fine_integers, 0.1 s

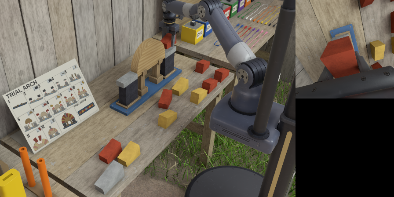R 657 -255 215, 0 0 -100, -100 0 0, 50. Base. Camera -348 1350 1197, 47 -66 -59, -81 -59 1
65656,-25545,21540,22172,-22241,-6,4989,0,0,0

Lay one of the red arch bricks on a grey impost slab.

65620,-25592,21760,22154,-22240,-35,4092,26,24,1
